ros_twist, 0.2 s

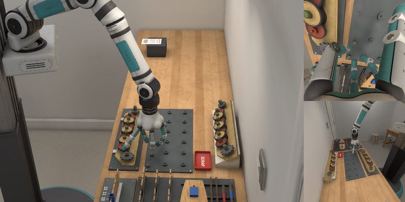R 500 -310 75, 0 0 -100, 55 -84 0, 33, tips 0 -25 147, 111 -36 131, 15 20 147, -15 20 147, -112 -36 130. Base. Camera 293 -1779 1173, 12 84 -52, 99 -17 -4

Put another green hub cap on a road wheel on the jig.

twist: {linear: {x: -0.001, y: 0.025, z: -0.001}, angular: {x: 0.00, y: 0.00, z: 1.44}}
gripper: {position: 0.033}
thumb: {thumb_x: 0.000, thumb_y: 0.000, thumb_z: 0.000}
index: {index_x: 0.000, index_y: 0.000, index_z: 0.000}
middle: {middle_x: 0.000, middle_y: 0.000, middle_z: 0.000}
ring: {ring_x: 0.000, ring_y: 0.000, ring_z: 0.000}
little: {little_x: 0.000, little_y: 0.000, little_z: 0.000}
cmd_vel: {linear: {x: 0.000, y: 0.000}, angular: {z: 0.00}}
